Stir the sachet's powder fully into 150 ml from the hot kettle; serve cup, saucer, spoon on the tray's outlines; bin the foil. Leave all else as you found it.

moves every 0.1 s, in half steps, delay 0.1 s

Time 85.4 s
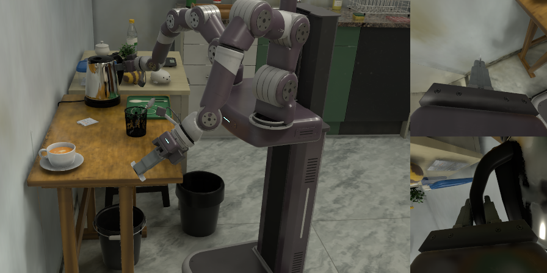C525 R405661785416526548450498413028e481593722 L462654526423562485526553581000e533557556

hold
hold
hold
hold
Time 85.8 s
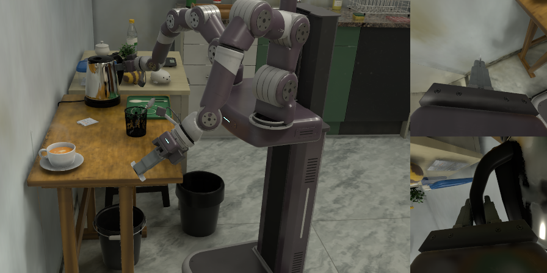C525 R405661785416526548450498413028e481593722 L462654526423562485526553581000e533557556

hold
hold
hold
hold
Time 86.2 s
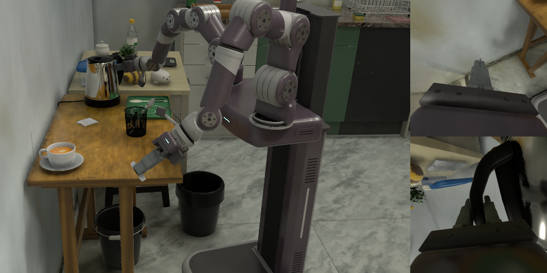C525 R405661785416526548450498413028e481593722 L462654526423562485526553581000e533557556

hold
hold
hold
hold
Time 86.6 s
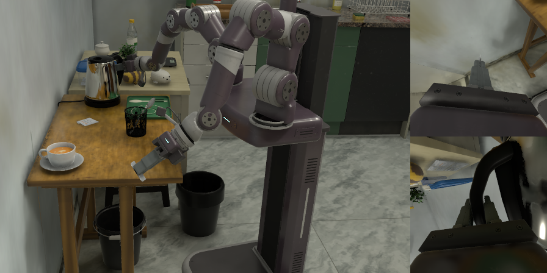C525 R405661785416526548450498413028e481593722 L462654526423562485526553581000e533557556

hold
hold
hold
hold
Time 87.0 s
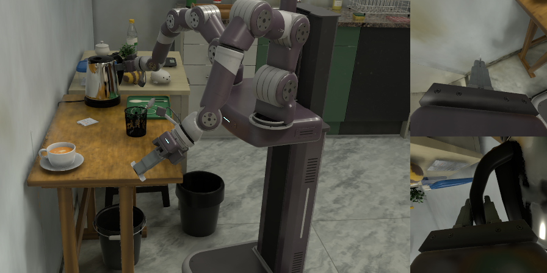C525 R405661785416526548450498413028e481593722 L462654526423562485526553581000e533557556

hold
hold
hold
hold
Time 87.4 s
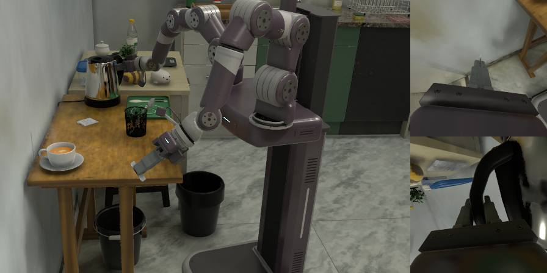C525 R405661785416526548450498413028e481593722 L462654526423562485526553581000e533557556

hold
hold
hold
hold
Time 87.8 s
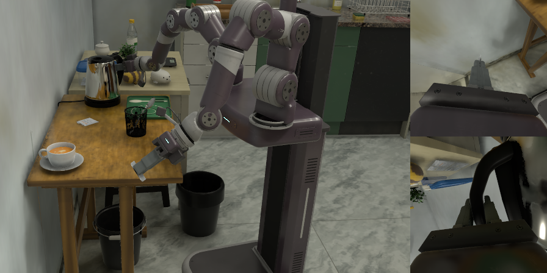C525 R405661785416526548450498413028e481593722 L462654526423562485526553581000e533557556

hold
hold
hold
hold
